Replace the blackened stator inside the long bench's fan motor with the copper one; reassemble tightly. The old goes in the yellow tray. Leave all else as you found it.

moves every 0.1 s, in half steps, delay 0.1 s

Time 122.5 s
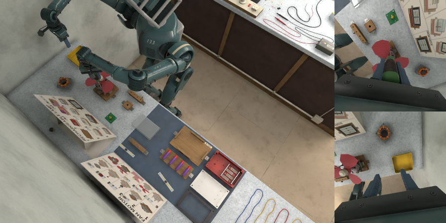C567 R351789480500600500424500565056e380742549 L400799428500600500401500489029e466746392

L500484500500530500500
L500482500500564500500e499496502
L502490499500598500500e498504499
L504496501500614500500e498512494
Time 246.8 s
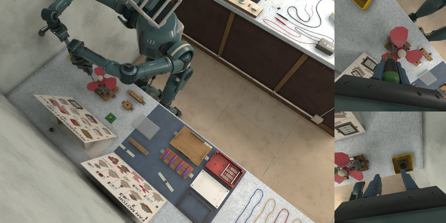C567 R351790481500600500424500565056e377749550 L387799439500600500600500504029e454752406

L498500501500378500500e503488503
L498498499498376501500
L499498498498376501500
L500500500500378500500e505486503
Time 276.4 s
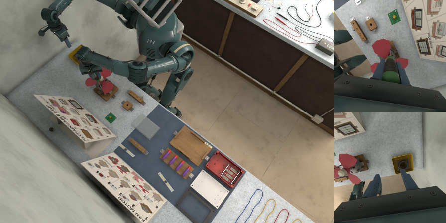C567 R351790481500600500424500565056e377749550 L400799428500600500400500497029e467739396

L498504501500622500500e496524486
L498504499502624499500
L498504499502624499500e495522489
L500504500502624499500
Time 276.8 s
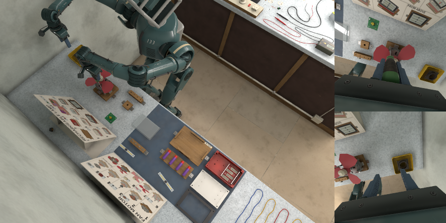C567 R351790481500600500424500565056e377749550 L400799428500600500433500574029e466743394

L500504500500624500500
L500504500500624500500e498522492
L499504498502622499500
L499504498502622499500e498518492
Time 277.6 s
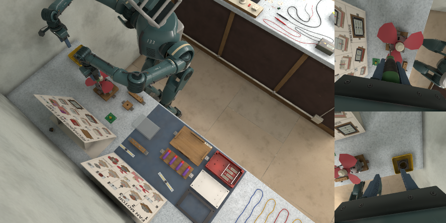C567 R351790481500600500424500565056e377749550 L400800429500600500586500551029e464751391

L500504500502622499500
L500504500502622499500e499514496
L500504500502624499500
L500504500501624502500
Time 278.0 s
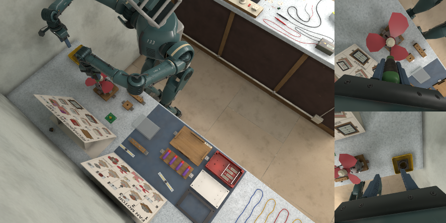C567 R351790481500600500424500565056e377749550 L400800429500600500594500466029e464754391

L500504500500624500500e499514496
L499504498502624499500
L499504498502616499500
L499504498502574499500
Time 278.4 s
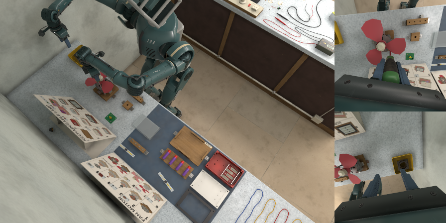C567 R351790481500600500424500565056e377749550 L400800429500600500533500406029e463757390

hold
L500504500500506500500
hold
L500502500500498500500e504494499
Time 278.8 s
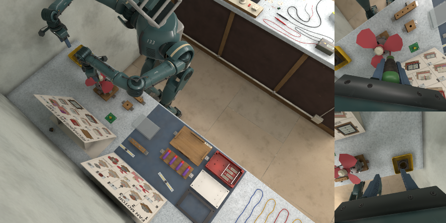C567 R351790481500600500424500565056e377749550 L400800429500600500512500401029e463758390

L499498498500486500500
L499494498500466500500
L500494500500430500500
L500496500498398501500e502486501
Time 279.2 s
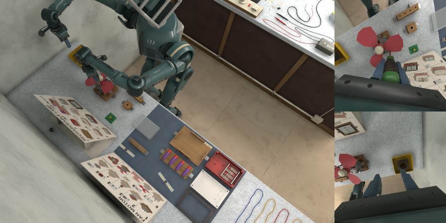C567 R351790481500600500424501565056e377749550 L400799428500600500530500405029e463756391

L498500501498382501500
L498500501500378500500
L501500502500378500500e506486500
L500498500498378501500
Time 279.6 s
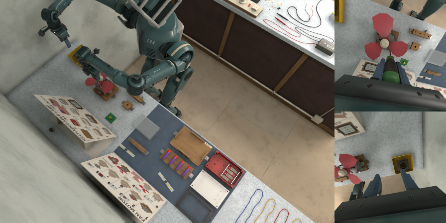C567 R351790481500600500424500565056e377749550 L399799429500600500592500460029e464754391

L500498500498378501500e505482503
L500500500500378500500
L499500498500378500500e505482503
L500500500500378500500
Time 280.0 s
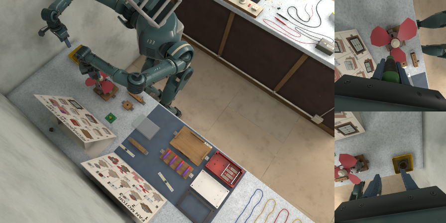C567 R351790481500600500424500565056e377749550 L400799429500600500589500547029e464750392

L500498500498378501500
L500500500500378500500e503482505
L500500500500376500500
L500498500500376500500e506478507
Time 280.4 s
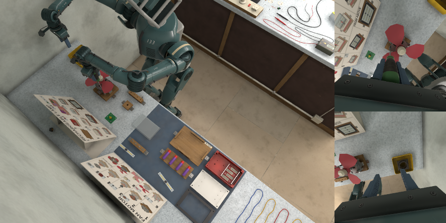C567 R351790481500600500424500565056e377749550 L399799428500600500519500598029e465747393

L500500500498378501500
L499500498498378501500e506476509
L500500500500378500500
L500498500501378502500
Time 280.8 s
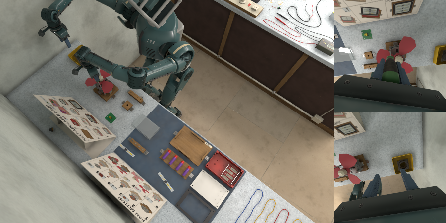C567 R351790481500600500424500565056e377749550 L399799428500600500435500576029e466742394

L500498500499378502500e507474511
L502500499500382500500
L500504500500400500500
L500508500500434500500e503486510
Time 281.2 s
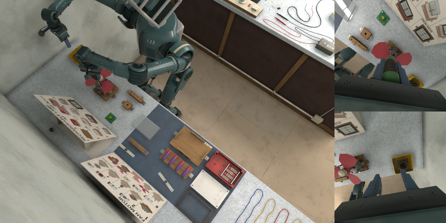C567 R351790481500600500424500565056e377749550 L400799428500600500400500499029e467738396

L500506500500508500500
L500504500500578500500
L498504501500612500500e495524487
L498504499502618499500
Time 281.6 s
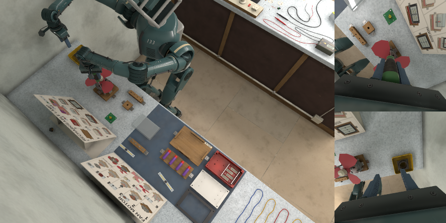C567 R351790481500600500424500565056e377749550 L400800428500600500401500517029e467740396

L498504499502620499500
L500504500500622500500e497522488
L500504500501622502500
L500504500502620499500
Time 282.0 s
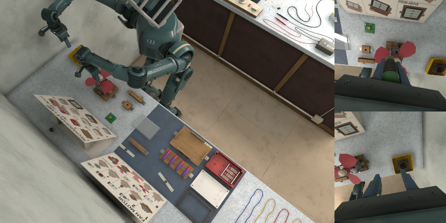C567 R351790481500600500424500565056e377749550 L400800429500600500449500586029e466744393

L498504499502620499500e496520493
L498504501502622499500
L500504500500622500500
L500504500501622502500e498520492
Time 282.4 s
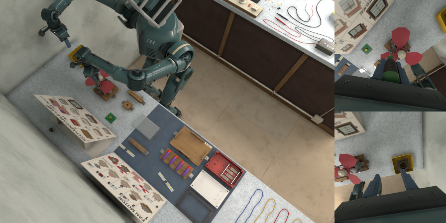C567 R351790481500600500424500565056e377749550 L399800429500600500532500595029e465749392

L500504500502622499500
L500504500502614499500
L500504500500574500500e498508499
L500504500501532502500
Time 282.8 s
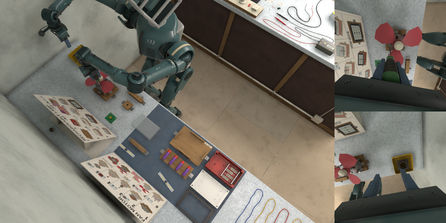C567 R351790481500600500424500565056e377749550 L400800429500600500590500543029e464751391

hold
hold
L498492499500494500500
L500482500500478500500
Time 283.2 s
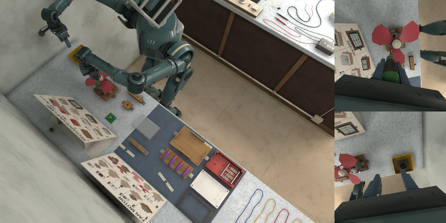C567 R351790481500600500424500565056e377749550 L400800429500600500592500540029e464751391

L502476499500440500500
L508482500498404501500e509476502
L520492505498386501500e515474496
L532498512500382500500e523470492
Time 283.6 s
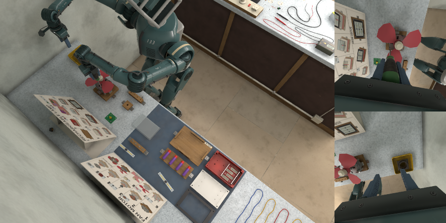C567 R351790481500600500424500565056e377749550 L401796429500600500561500580029e466747391

L539500523500380500500
L537498532500380500500
L529498540500382500500e509466512
L519498541500382500500e506462521
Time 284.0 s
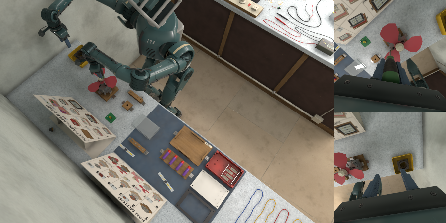C567 R351790481500600500424500565056e377749550 L408796434500600500478500598029e470740392

L509500535500382500500e503464526
L504500524500382500500e502468524
L501502512500382500500e505470519
L501506504501382502500e507472519
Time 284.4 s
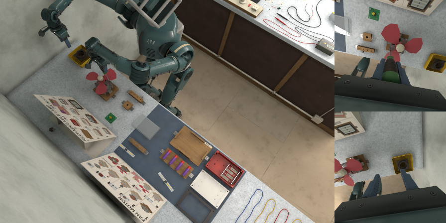C567 R351790481500600500424500565056e377749550 L410796441500600500412500547029e470733397

L500508500501382502500
L500508500500388500500
L500510500500430500500e502482516
L500512500500474500500
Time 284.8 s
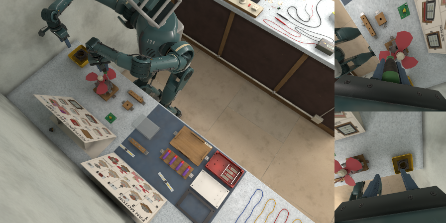C567 R351790481500600500424500565056e377749550 L410798441500600500405500468029e472728400

L500508500
hold
hold
L500504500500546500500
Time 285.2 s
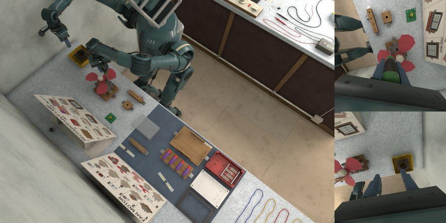C567 R351790481500600500424500565056e377749550 L410799441500600500407500463029e471728401

L500504500500592500500
L500504500500614500500e492532477
L499504498502616499500
L500502500502614499500e491530482
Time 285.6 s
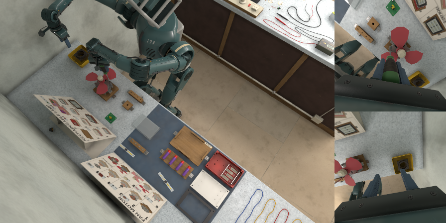C567 R351790481500600500424500565056e377749550 L410799441500600500406500535029e470734397

L498502499502614499500
L498504501500614500500
L500502500500614500500e493528487
L500502500502614499500
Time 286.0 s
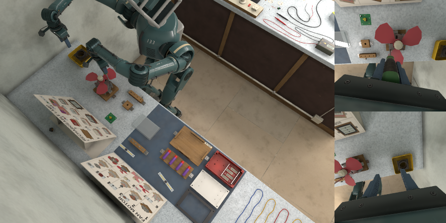C567 R351790481500600500424500565056e377749550 L410799441500600500463500593029e468740394

L499504498502614499500e493526489
L500502500502612499500
L500502500500612500500
L500502500500614500500e494524493
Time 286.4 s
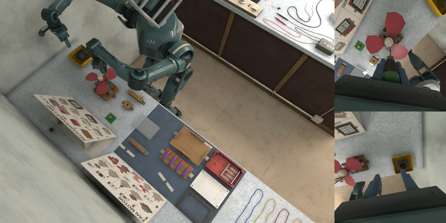C567 R351790481500600500424500565056e377749550 L410799441500600500543500590029e467746392

L500504500500614500500
L499504498502612499500
L499504498502612499500e495522495
L499504498500612500500
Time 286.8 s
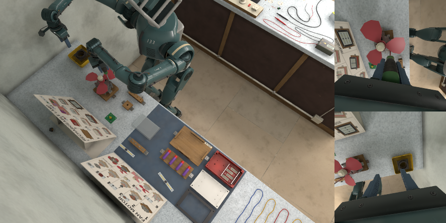C567 R351790481500600500424500565056e377749550 L410799441500600500596500529029e465750390

L500504500500614500500
L498504501500614500500e495520497
L498504499500612500500
L499504498500612500500e496514499
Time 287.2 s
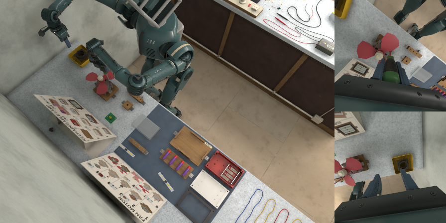C567 R351790481500600500424500565056e377749550 L410799441500600500586500449029e464754390

L500502500500614500500
L500504500500614500500
L499504498500604500500e498514499
L499502498502566499500
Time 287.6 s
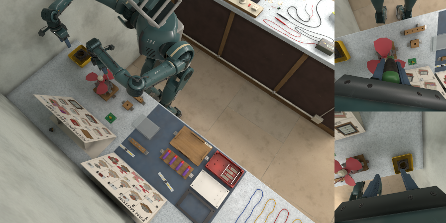C567 R351790481500600500424500565056e377749550 L410799441500600500522500402029e463757390

hold
L500502500500504500500
hold
L500502500500498500500
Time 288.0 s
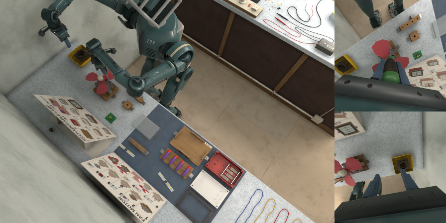C567 R351790481500600500424500565056e377749550 L410799441500600500511500401029e464757390

L498498501500484500500
L500494500500464500500
L500494500500428500500
L500498500500396500500e504482501
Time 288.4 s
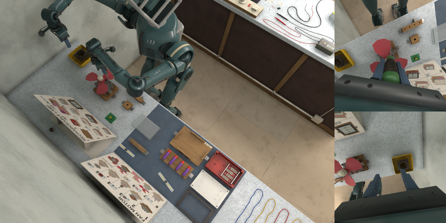C567 R351790481500600500424500565056e377749550 L410798441500600500538500407029e464757390

L500500500498380501500
L500498500498378501500
L500498500500378500500e505480503
L500500500500378500500
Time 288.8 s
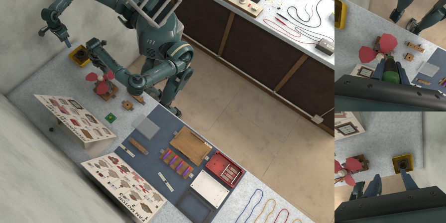C567 R351790481500600500424500565056e377749550 L410798441500600500596500471029e465753390

L500500500498378501500
L500500500500378500500e505476505
L500500500500378500500
L499498498500378500500
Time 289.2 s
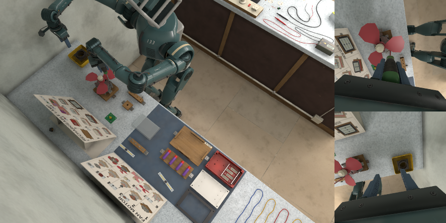C567 R351790481500600500424500565056e377749550 L410798441500600500583500556029e466748391

L500500500500378500500e506474507
L500500500500378500500
L500498500498378501500
L500500500498378501500e507474511
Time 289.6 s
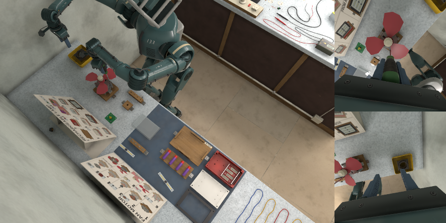C567 R351790481500600500424500565056e377749550 L410799441500600500508500600029e467743392

L498498501500378500500
L500500500500378500500e510468514
L500500500500378500500
L500498500498378501500
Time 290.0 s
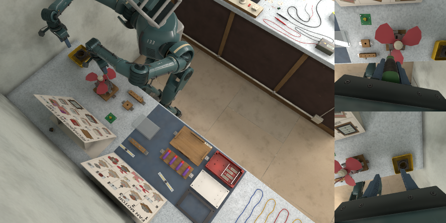C567 R351790481500600500424500565056e377749550 L410799441500600500427500568029e469737395

L500498500498378501500e511466518
L502500499501380502500
L502504499501400502500
L500506500500434500500e504482514
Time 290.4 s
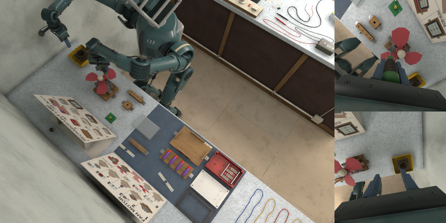C567 R351790481500600500424500565056e377749550 L410799441500600500400500491029e471731398

L498506501500508500500
L498504501500578500500
L500504500500614500500e493532479
L499504498502622499500
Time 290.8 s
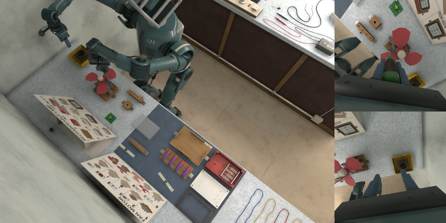C567 R351790481500600500424500565056e377749550 L410799441500600500404500528029e470733397

L499504498502624499500e493532481
L499504498502624499500
L500504500500624500500
L498504501500622500500e491530488
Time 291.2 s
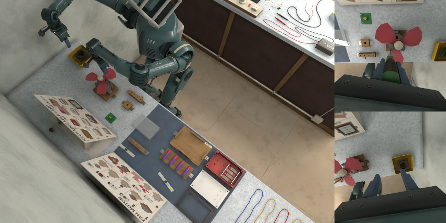C567 R351790481500600500424500565056e377749550 L410799441500600500462500592029e468740394

L498504501500622500500
L500504500502622499500
L499504498502624499500e496526491
L500504500502624499500
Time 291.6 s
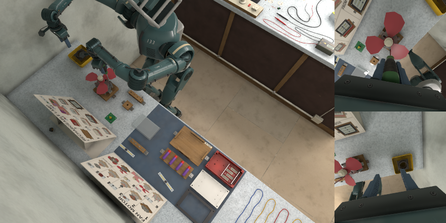C567 R351790481500600500424500565056e377749550 L410799441500600500547500588029e467745392

L500504500500624500500
L500504500500624500500e494524493
L499504498502622499500
L499504498502622499500
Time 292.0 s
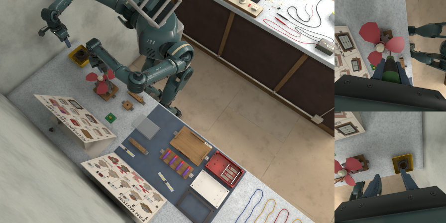C567 R351790481500600500424500565056e377749550 L410799441500600500598500520029e465750391

L500504500500622500500e497522495
L500504500500622500500
L500504500500624500500e497518497
L499504498502624499500
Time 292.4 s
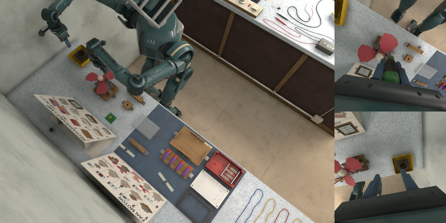C567 R351790481500600500424500565056e377749550 L410799441500600500577500437029e464754390

L499504498502624499500
L499504498502614499500e499514496
L500504500500574500500
hold
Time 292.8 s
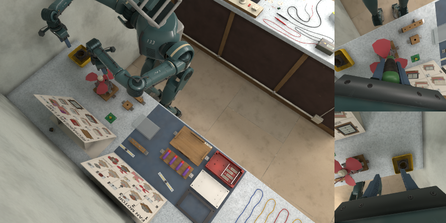C567 R351790481500600500424500565056e377749550 L410799441500600500514500401029e464757390

hold
hold
L499498498500486500500
L499494498500466500500
L500494500500430500500
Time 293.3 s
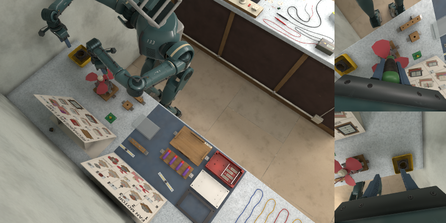C567 R351790481500600500424500565056e377749550 L410799441500600500519500402029e464757390

L500498500500398500500
L500500500500382500500e504482501
L500500500498378501500
L500498500498378501500
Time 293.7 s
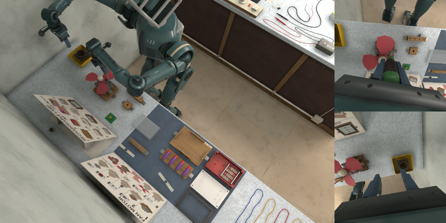C567 R351790481500600500424500565056e377749550 L410799441500600500580500441029e464753390

L500500500500378500500e507478502
L498500501500376500500
L500498500500376500500
L500500500500378500500e507476504
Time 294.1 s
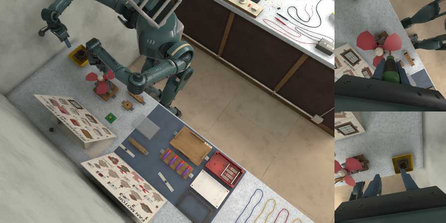C567 R351790481500600500424500565056e377749550 L410799441500600500596500526029e465749391

L499500498498378501500
L500498500498378501500
L500498500500378500500e508474506
L500500500500378500500
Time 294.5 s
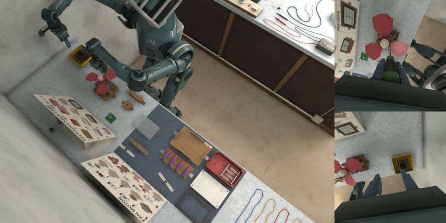C567 R351790481500600500424500565056e377749550 L410799441500600500540500592029e467744392

L500500500500378500500
L500500500500378500500e509472510
L500500500498378501500
L500498500498378501500e510466516
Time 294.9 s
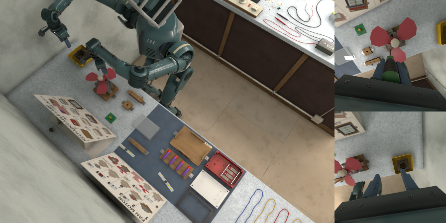C567 R351790481500600500424500565056e377749550 L410799441500600500453500588029e468738394

L500500500501378502500
L500500500501378502500e510468516
L502500499500382500500
L500502500500400500500
